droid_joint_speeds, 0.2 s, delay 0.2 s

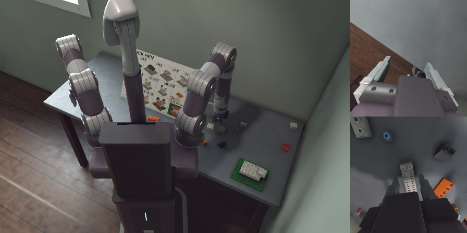R joints 35 24 42 109 -2 5 76, 290 -352 37, 0 0 -100, -95 33 0, 53. L joints 27 29 25 101 0 25 -27, 393 359 100, 0 0 -100, 0 -100 0, 94. Torso joints 666. Base. Camera -713 -119 1252, 66 -1 -75, -1 -100 0

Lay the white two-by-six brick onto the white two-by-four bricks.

[0.01, 0.05, 0.03, -0.05, -0.04, -0.03, 0.03, 0.43, 0.00, 0.00, 0.00, 0.00, 0.00, 0.00, 0.00, 0.00, 0.000, 0.000, 0.000, 0.00]
